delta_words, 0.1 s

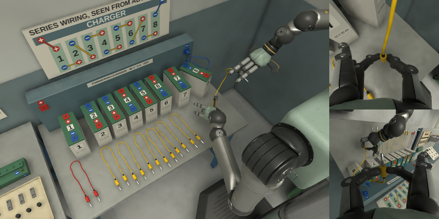R 357 776 724, -55 80 -23, -60 -57 -55, 9, tips 0 -16 128, 23 83 143, 0 11 130, -23 87 141. L 276 1075 742, 6 72 69, 99 7 -15, 9, tips 0 13 144, 23 -85 142, 0 -14 146, -23 -78 145. Base. Camera 1918, 2 82 57, 100 -2 0

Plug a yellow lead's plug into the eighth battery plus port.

R right 16 down 18 away 29 tipaway 5 ccw 4 tipleft 8 close 9t500508496i500505497m500487492r500502499 L left 1 up 53 away 16 tipaway 2 ccw 3 tipleft 1 close 9t500479489i500496497m500534481r500500500 B500500500
